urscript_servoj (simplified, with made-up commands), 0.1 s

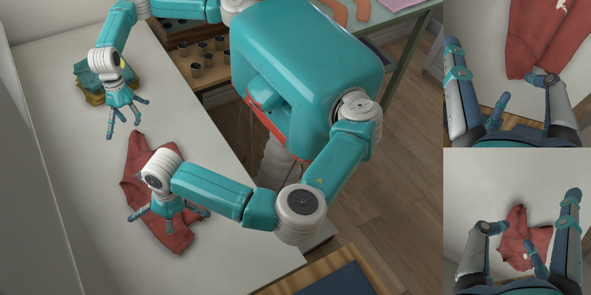R joints 76 60 -66 99 100 -81 -66, 476 -206 868, -6 24 -97, -49 84 24, 36, tips 0 -25 123, 90 0 114, 0 25 123, -92 0 112. L joints 89 48 -73 87 -86 89 -58, 522 176 897, 2 0 -100, -43 -90 -1, 37, tips 0 25 123, 97 0 108, 0 -25 123, -92 0 112. Torso joints 351. Base. Camera 662 646 1799, -32 -52 -79, -86 51 1
right: servoj([1.3267, 1.0419, -1.1447, 1.7207, 1.7521, -1.4088, -1.1567])
right: rq_move(182)
right: set_thumb([0.000, -0.025, 0.123])
right: set_index([0.090, 0.000, 0.114])
right: set_middle([0.000, 0.025, 0.123])
right: set_ring([-0.092, 0.000, 0.112])
left: servoj([1.5560, 0.8353, -1.2823, 1.5269, -1.5030, 1.5553, -1.0079])
left: rq_move(180)
left: set_thumb([0.000, 0.025, 0.123])
left: set_index([0.097, 0.000, 0.108])
left: set_middle([0.000, -0.025, 0.123])
left: set_ring([-0.092, 0.000, 0.112])
set_torso([0.351])
set_base([0.000, 0.000, 0.0000])

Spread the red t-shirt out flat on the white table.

right: servoj([1.3491, 1.0007, -1.1573, 1.6860, 1.7378, -1.4452, -1.2238])
right: rq_move(181)
right: set_index([0.094, 0.000, 0.110])
right: set_ring([-0.095, 0.000, 0.110])
left: servoj([1.5692, 0.7919, -1.2904, 1.4558, -1.4819, 1.5703, -0.6638])
left: set_index([0.096, 0.000, 0.108])
left: set_middle([0.000, -0.026, 0.123])
left: set_ring([-0.096, 0.000, 0.108])
